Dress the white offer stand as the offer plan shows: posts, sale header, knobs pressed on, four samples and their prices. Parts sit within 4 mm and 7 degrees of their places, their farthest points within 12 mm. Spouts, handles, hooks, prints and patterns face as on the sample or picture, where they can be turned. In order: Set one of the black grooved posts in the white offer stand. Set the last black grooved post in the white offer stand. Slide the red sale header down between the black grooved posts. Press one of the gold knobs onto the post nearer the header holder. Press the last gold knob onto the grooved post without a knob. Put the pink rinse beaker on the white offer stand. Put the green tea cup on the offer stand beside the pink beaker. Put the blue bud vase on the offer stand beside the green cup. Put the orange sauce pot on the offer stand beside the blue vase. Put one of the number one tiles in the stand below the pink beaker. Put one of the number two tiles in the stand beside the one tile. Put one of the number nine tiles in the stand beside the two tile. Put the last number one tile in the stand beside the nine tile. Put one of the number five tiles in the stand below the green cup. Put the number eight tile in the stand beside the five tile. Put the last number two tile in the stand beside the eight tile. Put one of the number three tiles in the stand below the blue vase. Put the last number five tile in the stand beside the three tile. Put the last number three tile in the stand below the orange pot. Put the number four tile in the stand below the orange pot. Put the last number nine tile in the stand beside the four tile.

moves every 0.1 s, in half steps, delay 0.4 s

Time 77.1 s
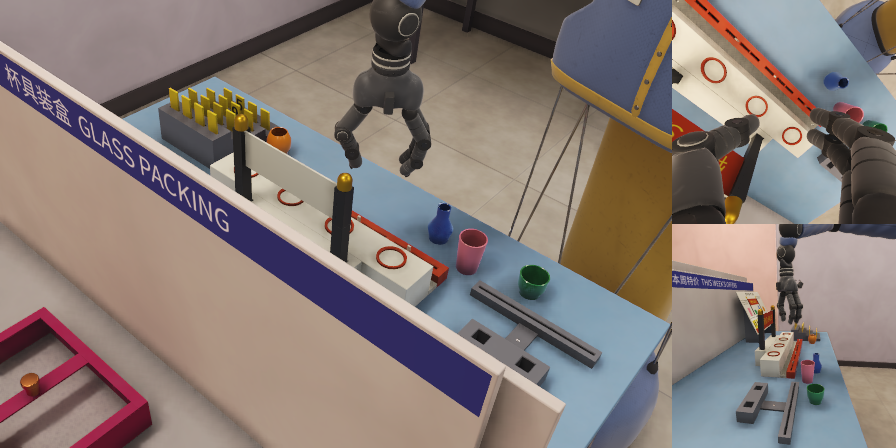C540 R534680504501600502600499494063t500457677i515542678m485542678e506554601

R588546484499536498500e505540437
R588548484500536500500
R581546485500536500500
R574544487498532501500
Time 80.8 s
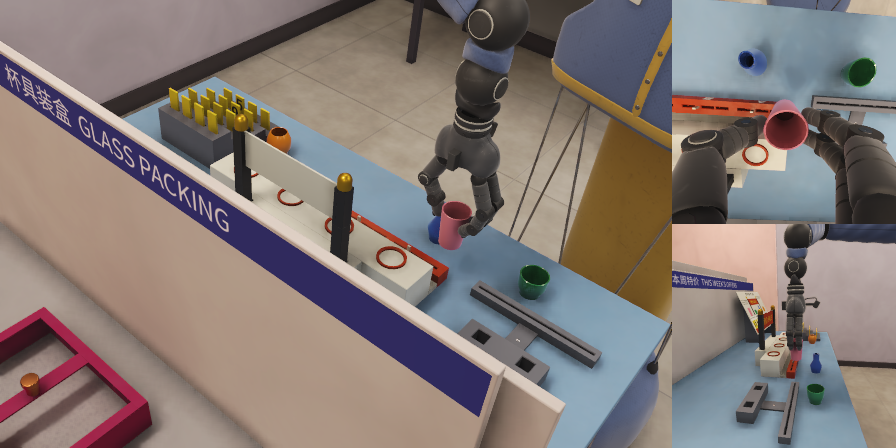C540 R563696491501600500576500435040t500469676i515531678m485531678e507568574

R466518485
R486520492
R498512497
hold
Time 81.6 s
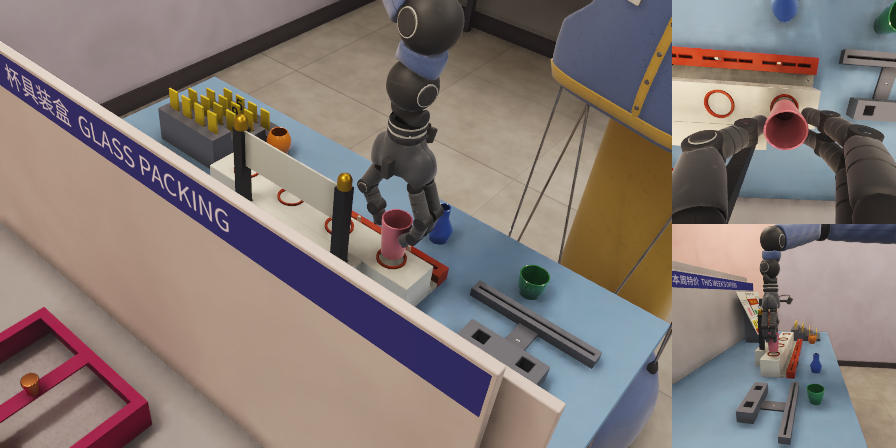C540 R538695481501600501576499435040t500469676i515531678m485531678e506568577

R503508501
R502510499e499504498
R502508499
R503508501
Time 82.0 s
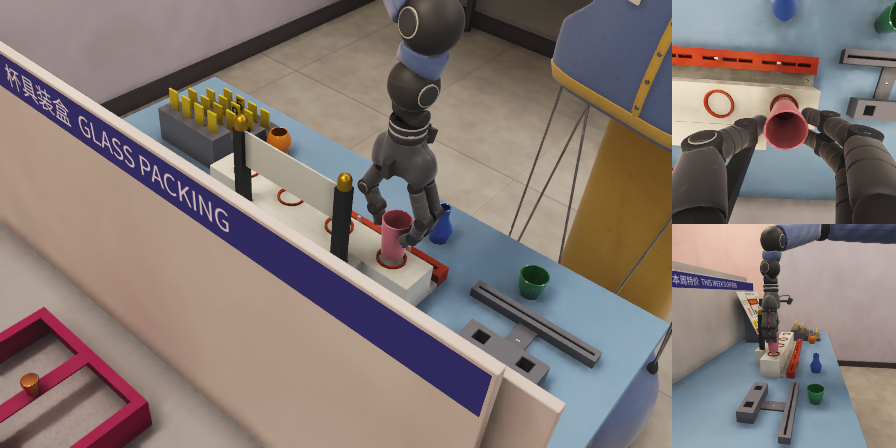C540 R539695481501600500576500435040t500469676i515531678m485531678e506568577

R503510501
hold
hold
Rt500507499
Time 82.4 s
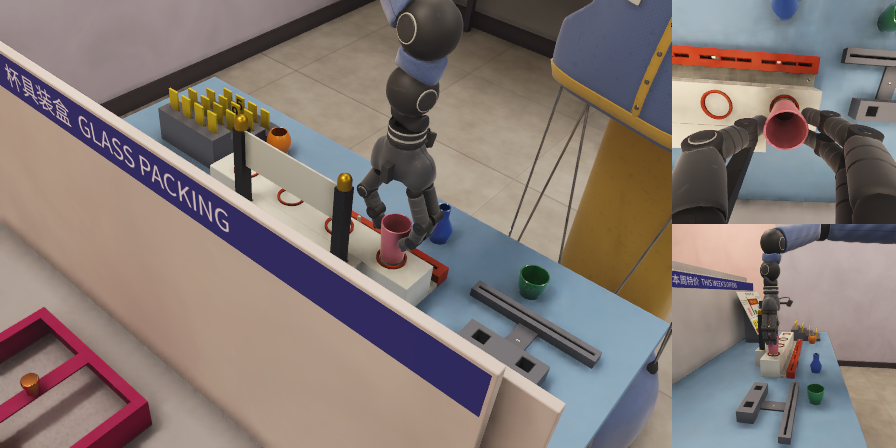C540 R538698481501600500576500435040t500469676i515531678m485531678e506569576

Rt500503500i500498500m500498500
R503496498t500499500i500501500m500501500
R503494498t500498500i500502500m500502500
Rt500497500i500503500m500503500
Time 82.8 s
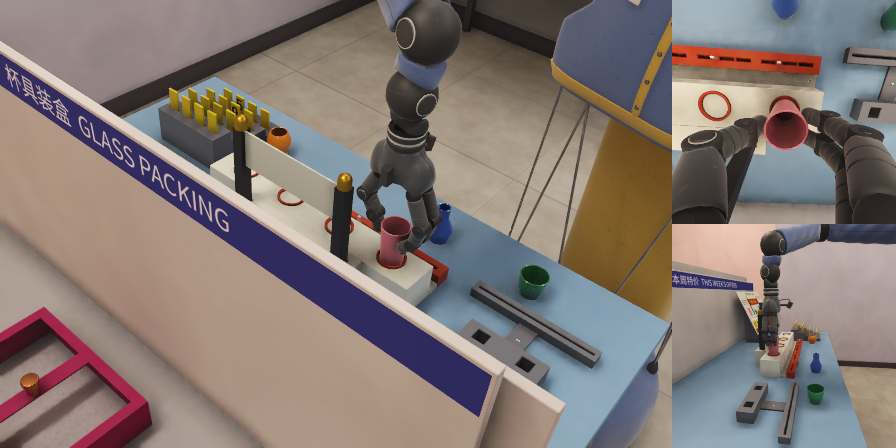C540 R538699482501600500576500435039t500469676i515531678m485531678e506570576

R503492501t500501500i500499500m500500499
R503484501t500498500i500502500m500502500
R503472501t500496500i500504500m500504500
R504462502t500489500i500511500m500510500
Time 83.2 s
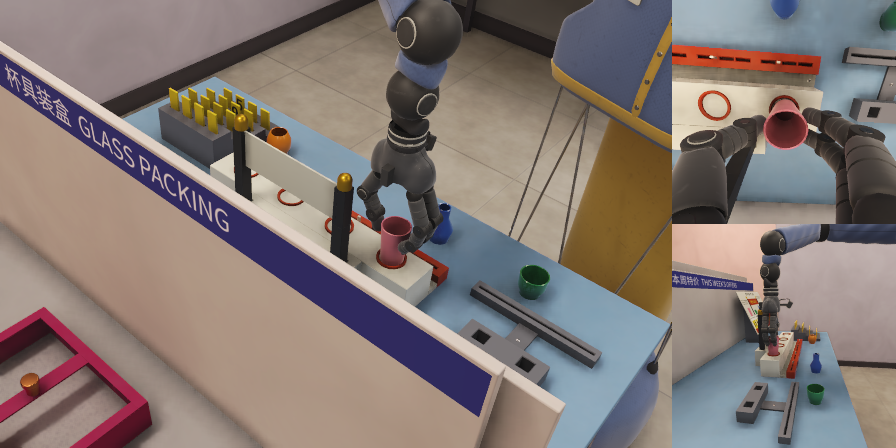C540 R539699481501600500576500435043t500467677i515532678m485532678e506570576

R507458508i500509500m500509500
R519466517
R535478521
R558494520e504494495
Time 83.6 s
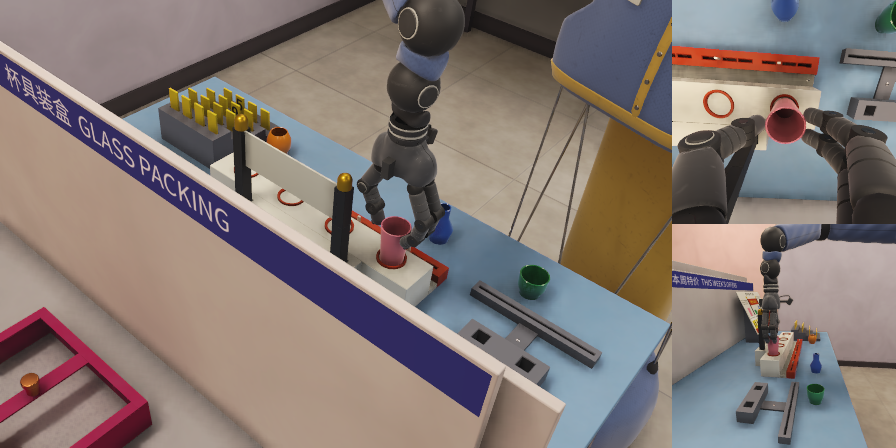C540 R538695482501600500576500435049t500463677i515535678m485535678e506568577

R580506514e507500477
R595516507e508512463
R601524503e512522449
R603532498e514528441
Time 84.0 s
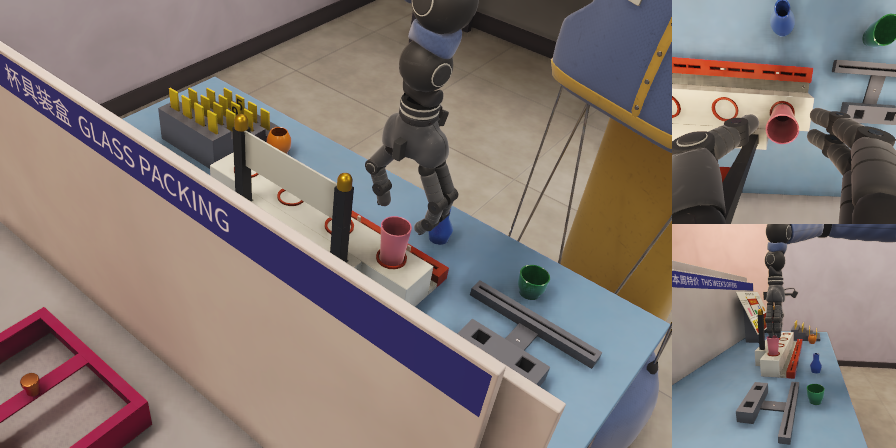C540 R544689485501600500576499435065t500456677i515543678m485543678e506564580

R601534494e517530437
R598536494
R598540494500500500500
R597542492
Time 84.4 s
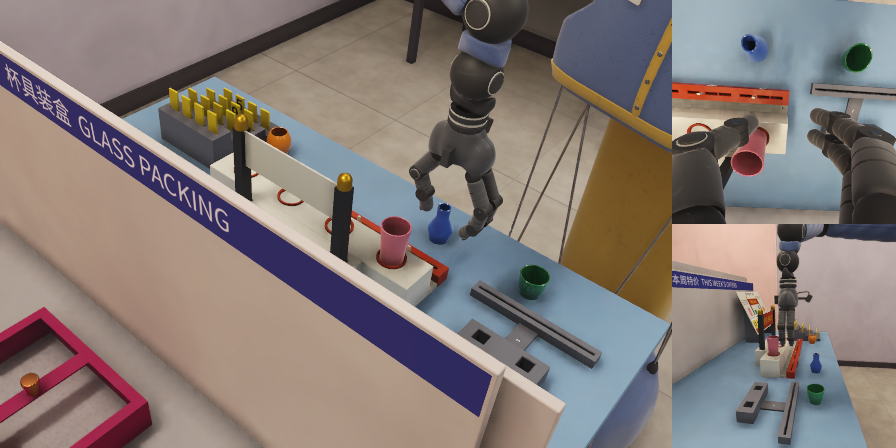C540 R564693487500600500576500435065t500455677i515543678m485543678e509565572

R596542490
R586542489e532538432
R573542490e532538440
R552532493e521534460
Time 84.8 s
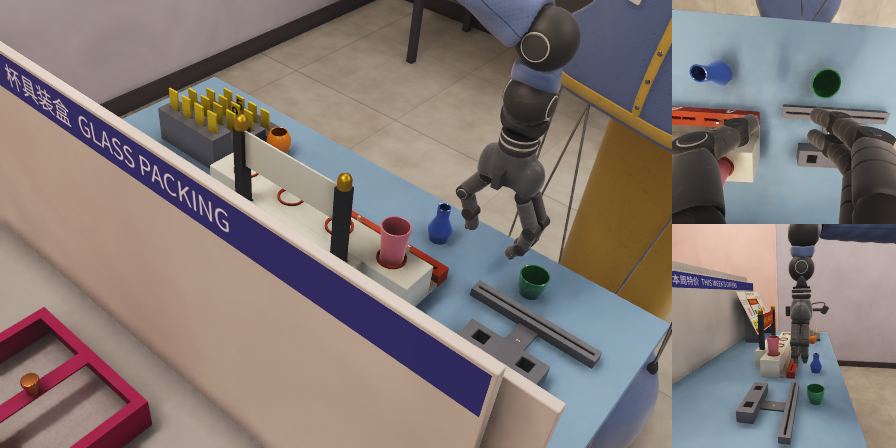C540 R585702485500600500576500435065t500455677i515543678m485543678e513572556

R529522497e509526481
R512512500e501514495
hold
hold
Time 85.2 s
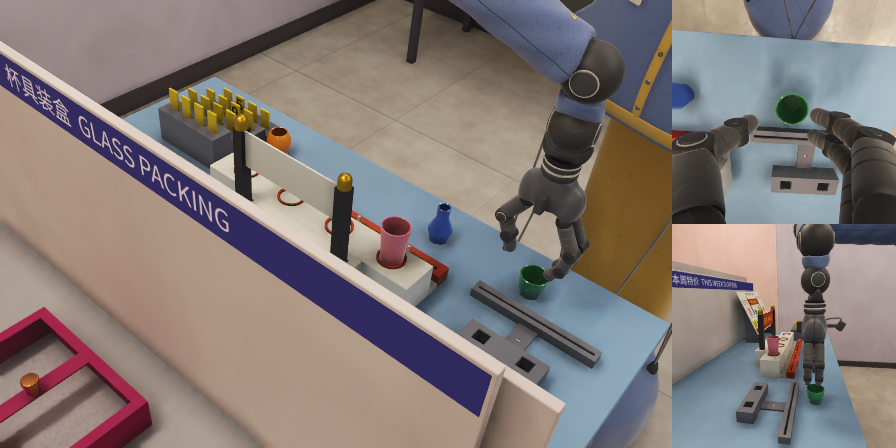C540 R603712482500600501576500435065t500455677i515543678m485543678e522582538

hold
R502506499
R502516499
R502530499
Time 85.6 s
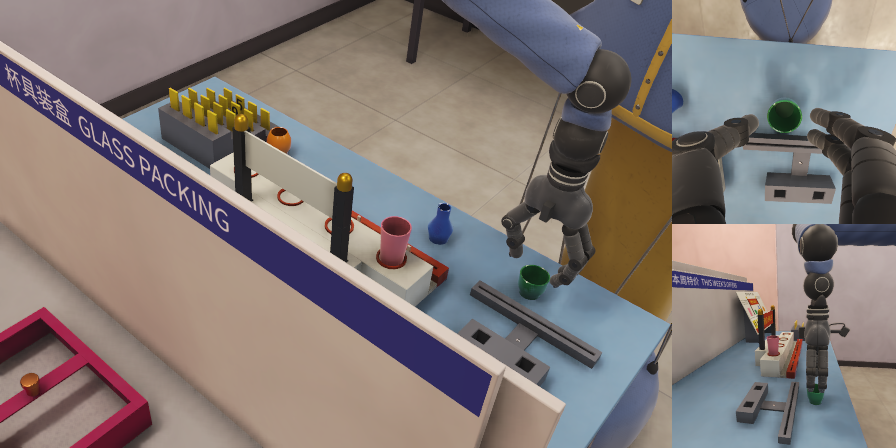C540 R604714482500600500576500435065t500455677i515543678m485543678e523583536

R503536501t500504500i500496500m500496500
R503532501t500505500i500495500m500495500
R502522499t500505500
R502510499m500498500
Rm500498500
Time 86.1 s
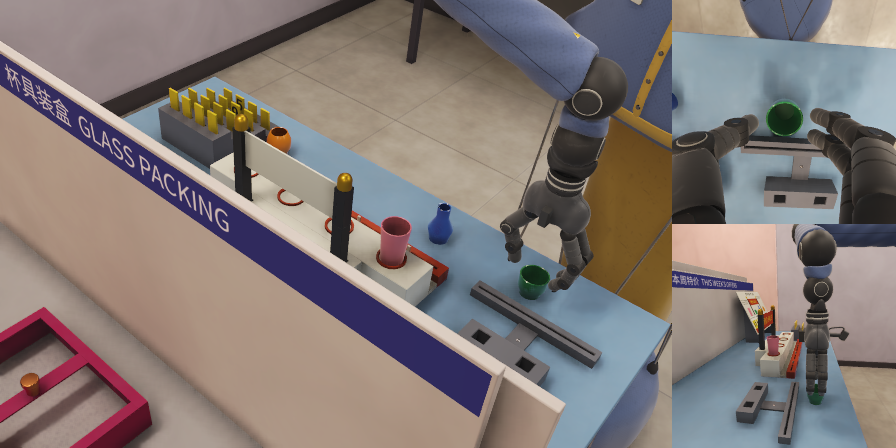C540 R604718482500600500576500435065t500455677i515543678m485543678e523586536

R504498500500502500500m500499500
Rt500505500i500495500m500495500
R502500499
Rt500505500i500495500m500495500
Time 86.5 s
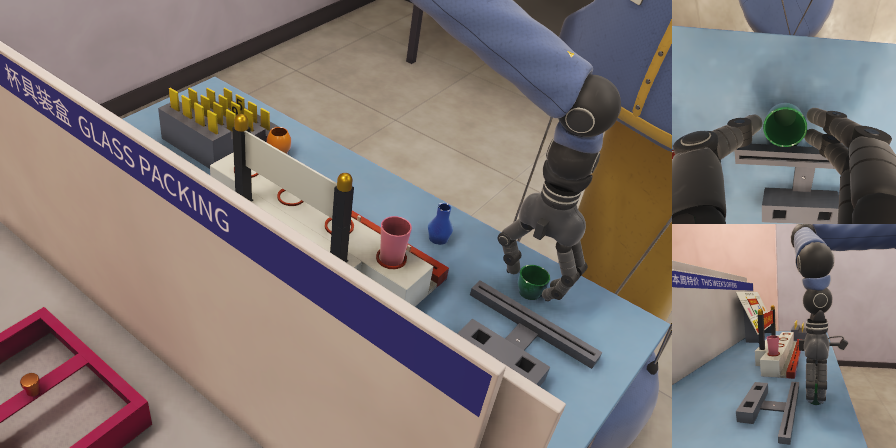C540 R604723482500600500576500435056t500460677i515538678m485539678e522591535

Rt500505500i500495500m500495500
Rt500501500i500499500m500495500
Rt500503499i500498499m500499499
Rt500506498i500496499m500497499
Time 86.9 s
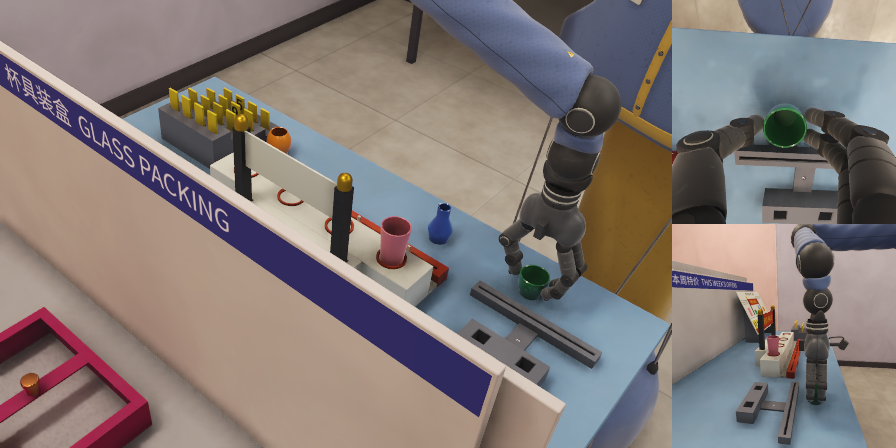C540 R604723482501600500575500434048t500464677i515535678m485535678e522591535

Rt500509498i500494499m500495499
hold
R503500501t500508498m500494499
Ri500493499
R502498499
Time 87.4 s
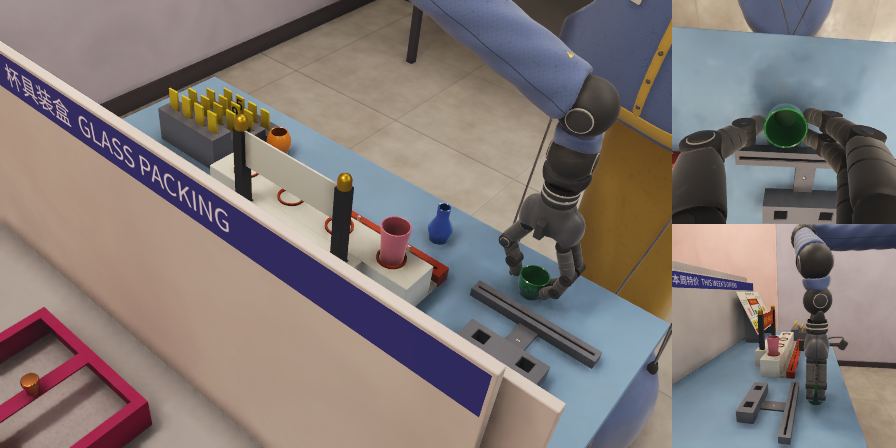C540 R604724482501600500575500434045t500466677i515533678m485533678e522591535

hold
R503496498
R503490501
R501480502e499482505
R486472508
R467466519
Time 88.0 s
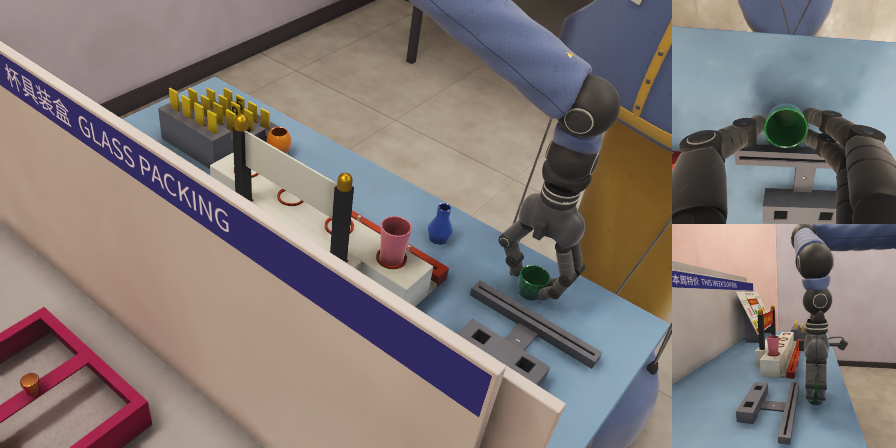C540 R604724482501600500575500434044t500467676i515533678m485533678e522591535

R444464531
R424464540
R412464544e449466599
R408464545e456464600
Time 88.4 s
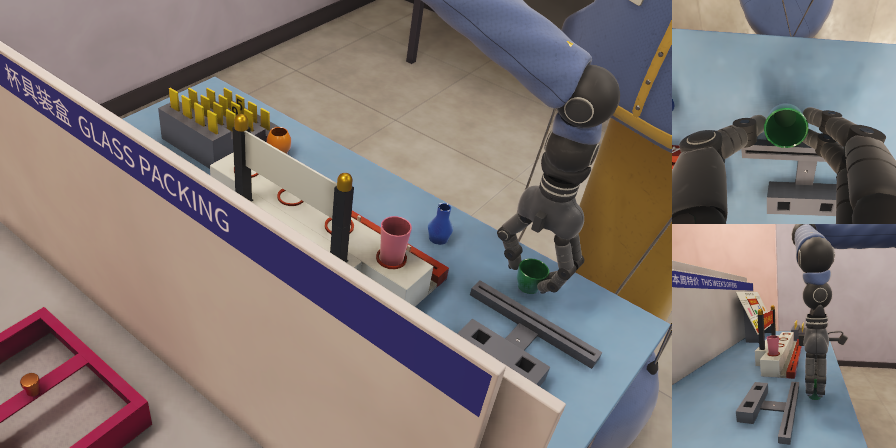C540 R602719484500600500575500434044t500467676i515533678m485533678e522587537

R407466543e460468602
R408468540e464472602
R407470538e467478603
R403470536e474478598
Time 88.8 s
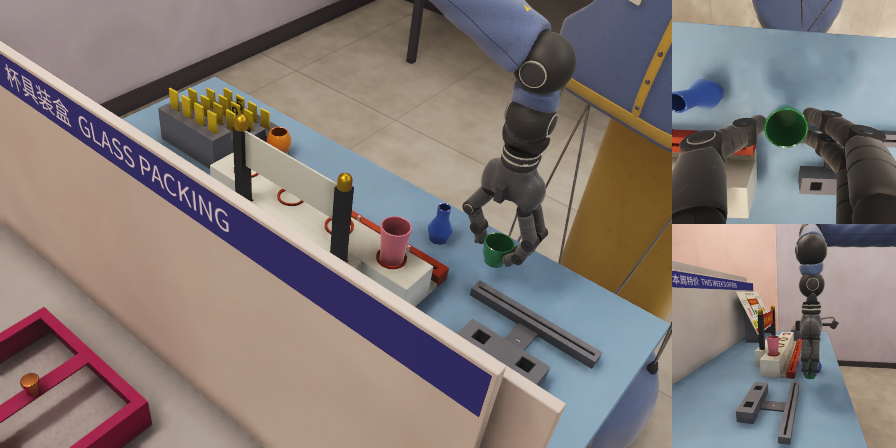C540 R584712493501600500575499434044t500467676i515533678m485533678e512581554

R402472534e480480593
R404474530e482484589
R401476525e486490582
R399480522e490492573
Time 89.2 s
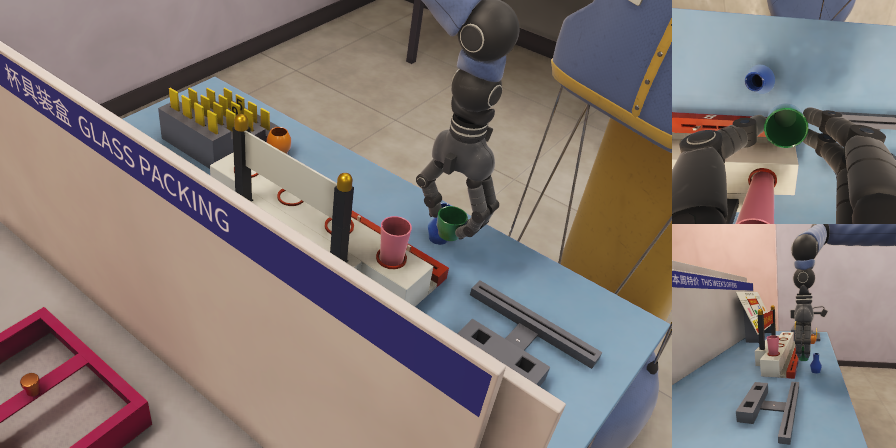C540 R563705502501600500575499434044t500467676i515533678m485533678e505574577

R400486512e495492554
R402490499e497496534
R416498484e497504511
R436506470e498508489
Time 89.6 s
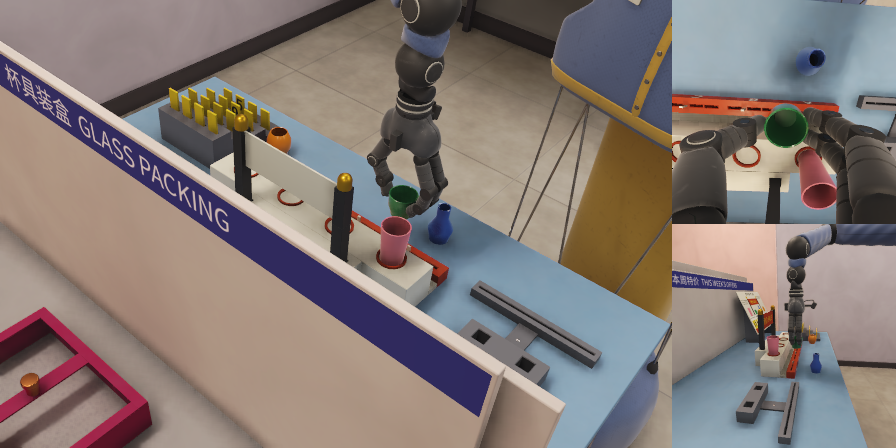C540 R541700509501600500575499434044t500467676i515533678m485533678e501570597

R460510463
R480508465
R493504476
R499500491
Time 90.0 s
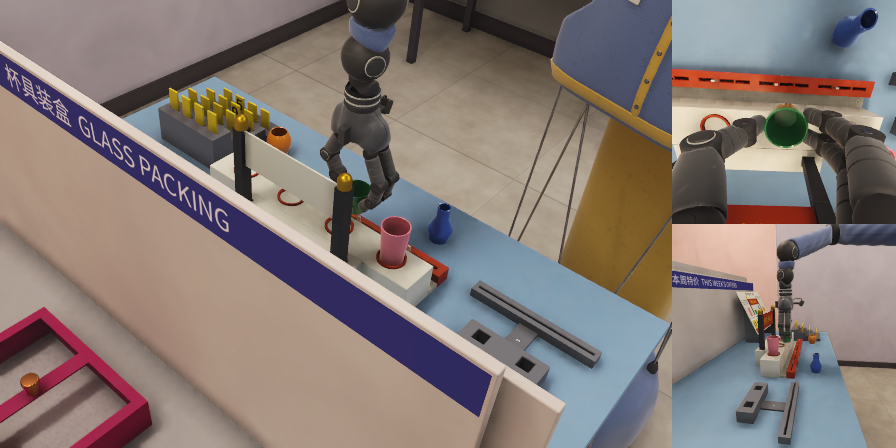C540 R521700508502600501575499434044t500467676i515533678m485533678e500569605

hold
hold
hold
R502500496
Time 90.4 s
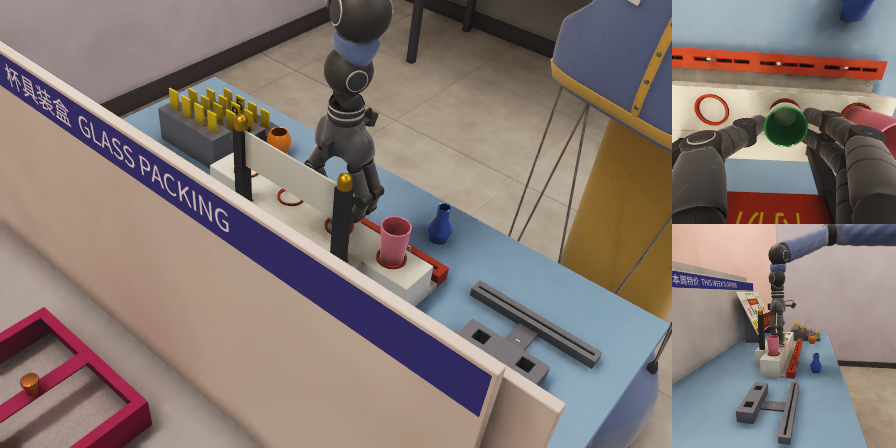C540 R516702502501600501575500434043t500467676i515533678m485532678e500571599

R502504496
R502508496
R502508499
R503508501
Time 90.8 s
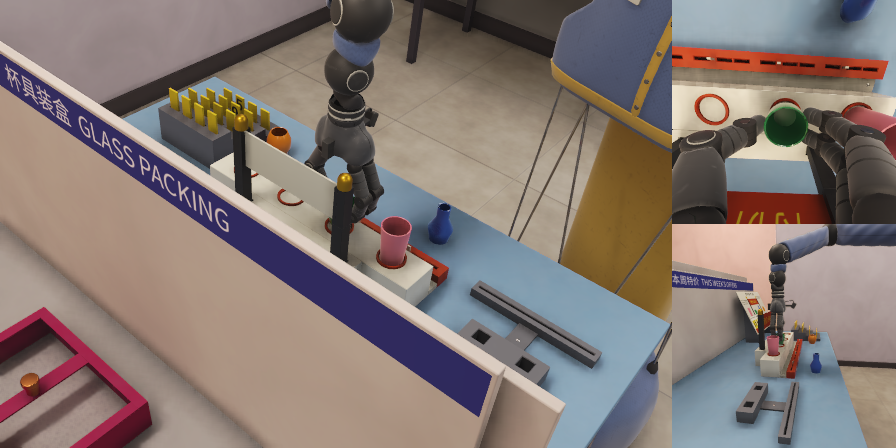C540 R516702502501600501575500434043t500467676i515533678m485532678e500571599

R503508501
R503506501
hold
hold
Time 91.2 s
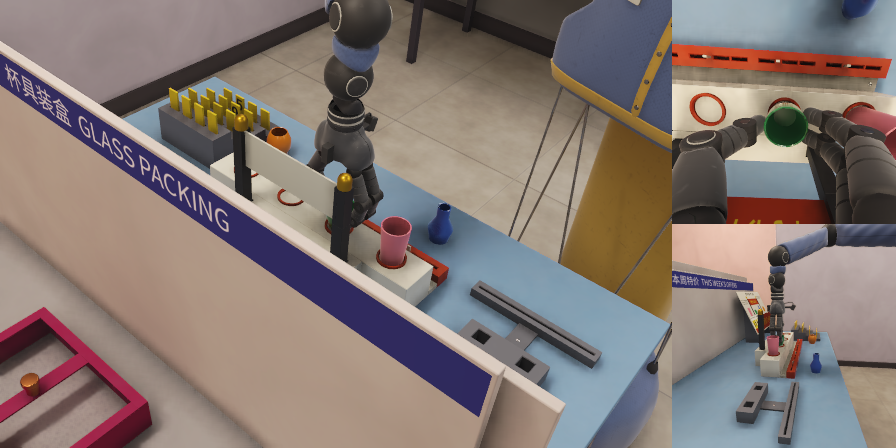C540 R516704501501600501575500434043t500467676i515533678m485532678e500572598

Rt500505499i500494498m500496499
R502498499t500502500i500498500m500499500
R503496498t500499500i500501500m500501500
R503494498t500498500i500502500m500503500
Rt500497500i500504500m500504500
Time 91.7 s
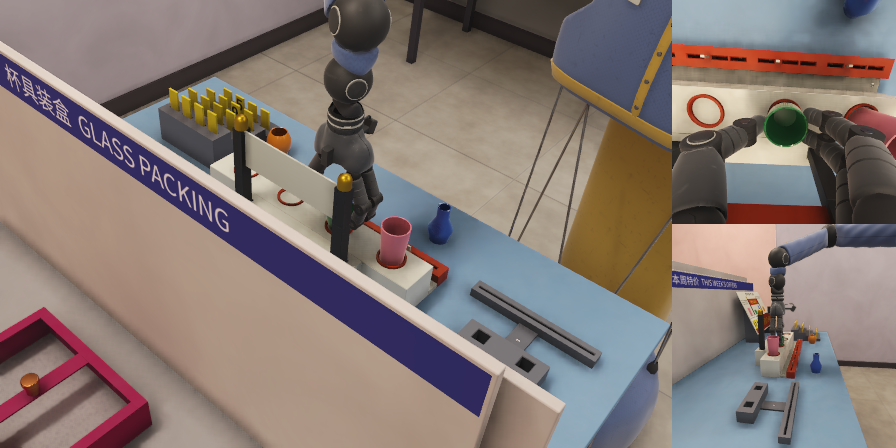C540 R516705501501600501575500434043t500467676i515533678m485532678e500573598

R503492501t500500499i500501500m500501500
R503482501t500496500i500504500m500504500
R504472500t500493500i500506500m500507500
R510466501t500493500
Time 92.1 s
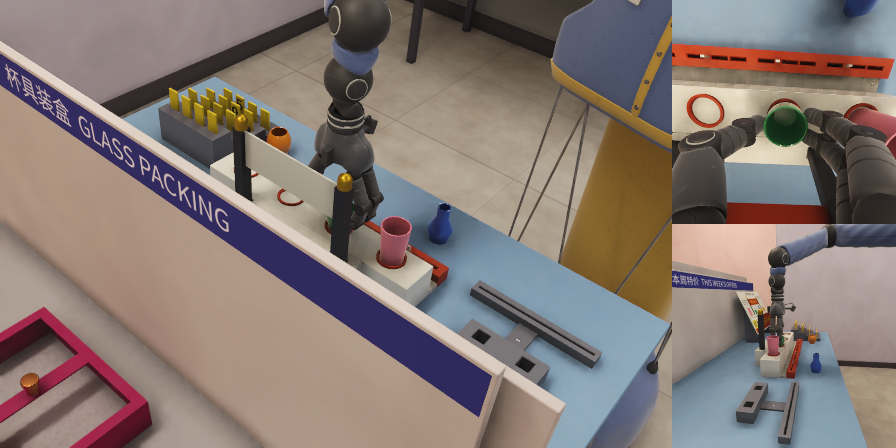C540 R516705501501600501575500434047t500465677i515535678m485533678e500573598

R518466508
R539474519t500498500e502484515
R560486532t500504500i500495500m500496500e499492519
R581496543t500512500i500488500m500488500e498498520
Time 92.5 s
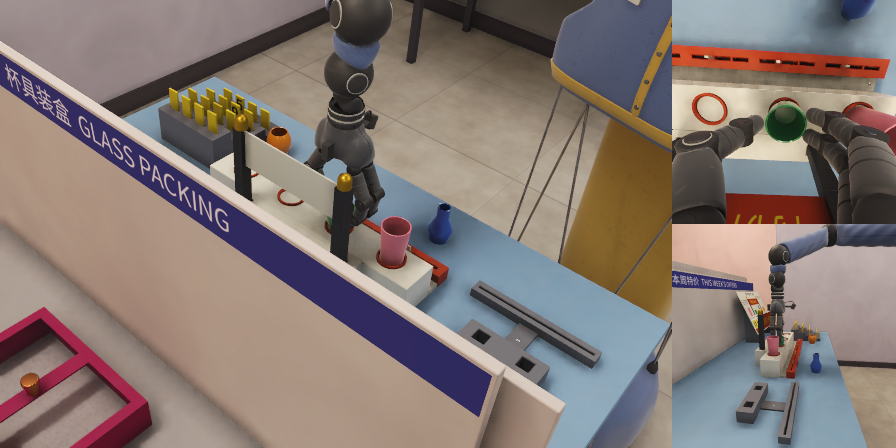C540 R516702501501600501575500434055t500461677i515539678m485538678e500571599

R592502546t500508500i500493500m500493500e497500518
R599506546t500503499i500497499e496506509
R600510544500498500500t500503500i500496500m500497500e497512499
R600514537t500502500i500498500m500498500e497514488
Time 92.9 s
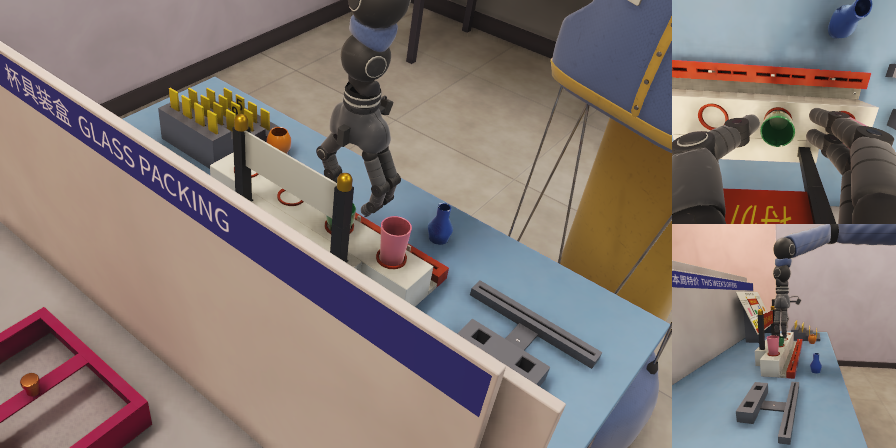C540 R524697505500600500575500434061t500457676i515541678m485541678e501568602

R599518530t500505499i500496499m500496499e499518475
R587520519t500502500i500498500m500497500e500520465
R570522505i500498500m500499500e503522457
R549518492t500500501m500499501e500516465
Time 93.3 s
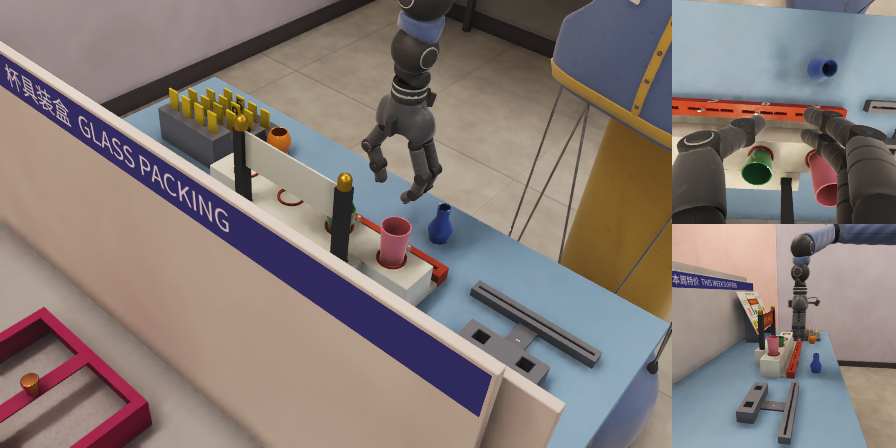C540 R544698515500600500575500434045t500465676i515533678m485533678e501568603

R529514486t500502500i500498500m500499500
R513506490t500500501i500500501m500499500
Ri500501500
Rt500499500i500501500
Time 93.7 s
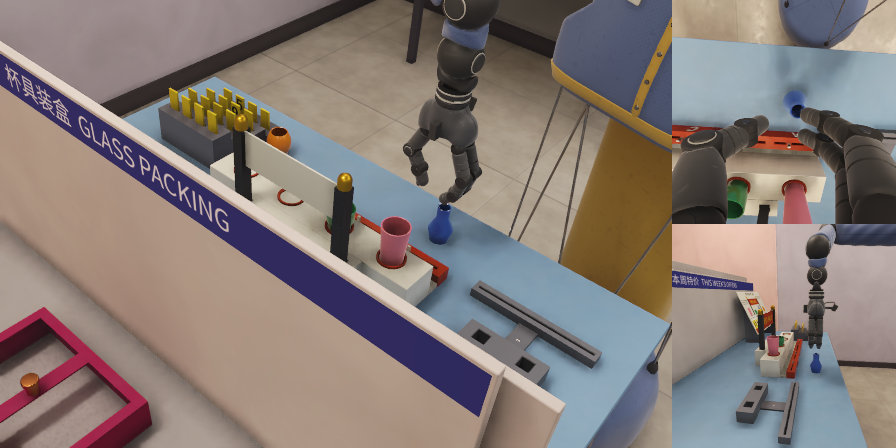C540 R562703519499600500576500435038t500469676i515530678m485530678e501571594

hold
R503500498
R503508498
R502518499
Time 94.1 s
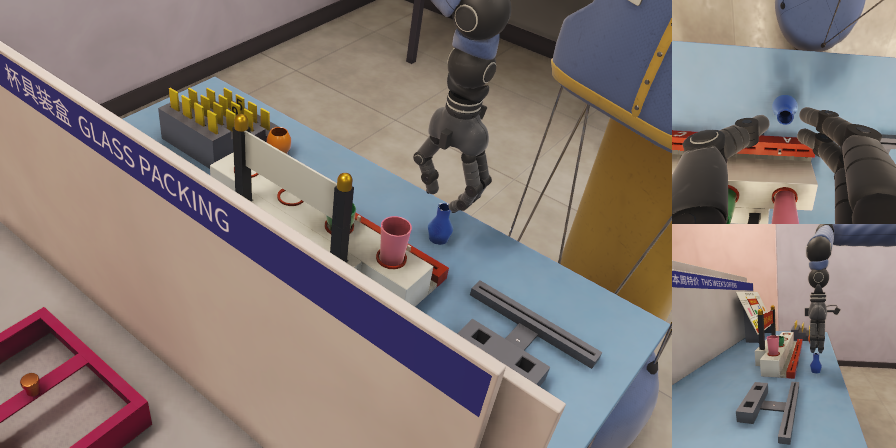C540 R566705518500600500576500434038t500469677i515529678m485529678e502572590

R502530499
R502540499t500504500i500496500m500496500
R502534499500500500500t500505500i500495500m500495500
R503524501t500505500i500495500m500495500
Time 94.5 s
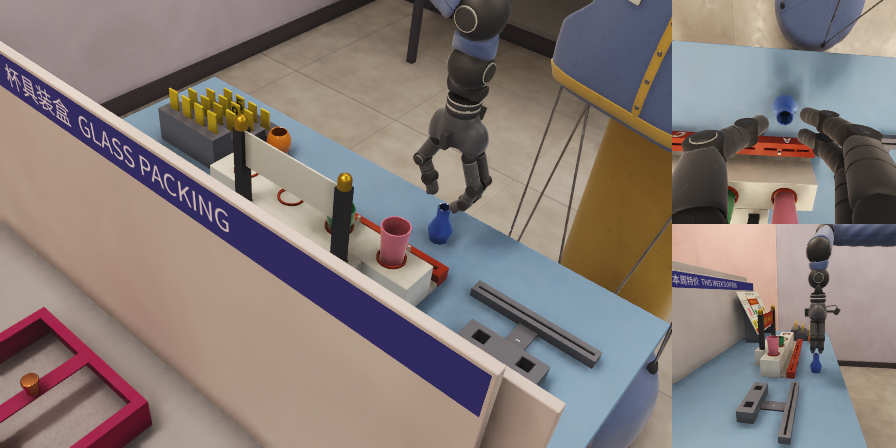C540 R566706517500600500576500435038t500469677i515530678m485529678e501573590

R504512500500500500500t500505500i500495500m500495500
R503504501t500505500i500495500m500495500
R503500501t500505500i500495500m500495500
Rt500505500i500495500m500495500
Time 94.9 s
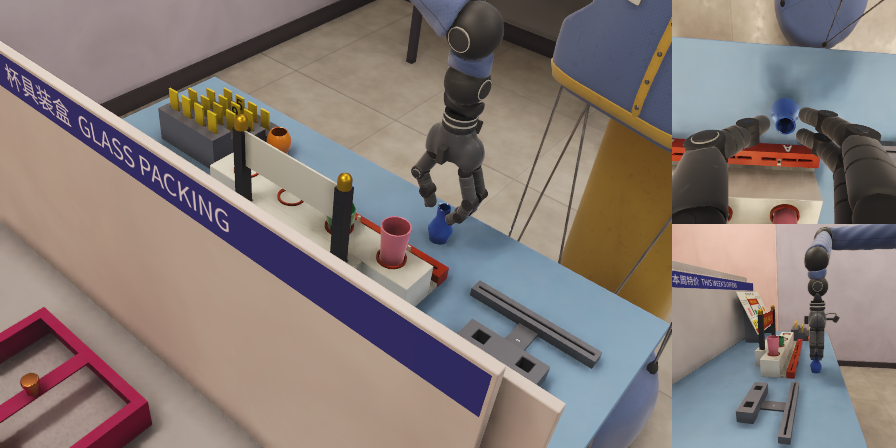C540 R566714517501600500576500435032t500472677i515527678m485527678e500580588

Rt500505500i500495500m500495500
R502496499t500505500i500495500m500495500
Rt500499500i500498500m500501500
R502494499t500503499i500498499m500498499
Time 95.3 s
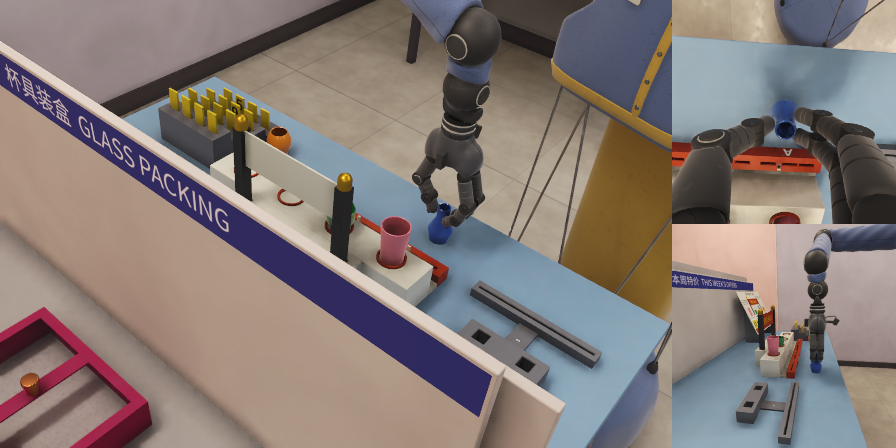C540 R566716517501600500576500435021t500478676i515521678m485521678e500582588

R502484499t500506497i500496498m500495498
R498474501t500508497m500494498e501480513
R482466501t500506498m500496499e498472529
R461460500i500496498m500495498e495474547
